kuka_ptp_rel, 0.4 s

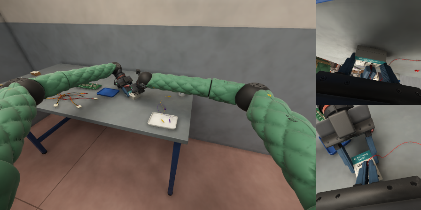R joints 86 11 -92 85 -122 46 40, 894 281 43, 51 54 -67, 73 -68 0, 4. L joints 88 43 -95 66 135 -91 -101, 896 304 22, -37 -60 -71, 85 -53 1, 60. Torso joints 541. Camera 151 16 476, 80 11 -58, 13 -99 0

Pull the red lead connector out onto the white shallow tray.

R: PTP_REL {A1 0.87, A2 0.09, A3 0.70, A4 0.27, A5 1.09, A6 0.87, A7 -0.48}
R: GRIP(0.4)
L: GRIP(50.1)
